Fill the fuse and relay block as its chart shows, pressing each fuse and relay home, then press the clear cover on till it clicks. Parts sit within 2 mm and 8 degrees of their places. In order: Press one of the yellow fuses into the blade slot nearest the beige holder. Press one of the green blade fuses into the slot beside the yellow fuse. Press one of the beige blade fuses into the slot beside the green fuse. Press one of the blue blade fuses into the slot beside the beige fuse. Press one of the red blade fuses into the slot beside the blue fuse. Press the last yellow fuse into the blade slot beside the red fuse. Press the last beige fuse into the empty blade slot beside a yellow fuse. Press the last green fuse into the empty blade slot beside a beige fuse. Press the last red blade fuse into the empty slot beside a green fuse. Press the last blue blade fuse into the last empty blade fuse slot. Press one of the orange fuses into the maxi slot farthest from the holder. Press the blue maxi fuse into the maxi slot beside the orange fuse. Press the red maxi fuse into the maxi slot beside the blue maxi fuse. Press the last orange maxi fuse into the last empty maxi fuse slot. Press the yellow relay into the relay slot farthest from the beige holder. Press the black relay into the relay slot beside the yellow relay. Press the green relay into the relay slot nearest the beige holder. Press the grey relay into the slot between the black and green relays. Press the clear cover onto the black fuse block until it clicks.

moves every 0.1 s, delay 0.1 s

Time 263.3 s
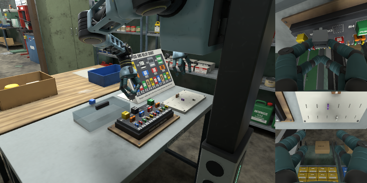C522 R564571494525594476567501574059t519463631i519538631m481538631r481462631e621491512 L495586453524585453586504551021t518518630i519481631m481495626r481504626e461509412

L530513496500485499500
L518518497501491499500
L510521498501495500500
L504518498
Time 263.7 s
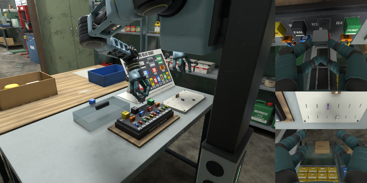C522 R564571494525594476567501574059t519463631i519538631m481538631r481462631e621492512 L507590453533585458574504567021t518518630i519481631m481495626r481504626e461513411

hold
Lt500471486i501545468
hold
hold
